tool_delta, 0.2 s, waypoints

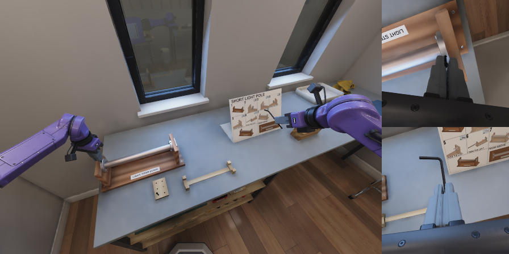R 347 361 400, -18 71 68, 97 0 25, 3. L -437 560 357, -2 100 -1, -99 -2 15, 7. Base. Head 0 45. Camera 757, 0 71 71, 100 0 0

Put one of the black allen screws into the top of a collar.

R500501499501500500497 L501500510500500500494 B500500500
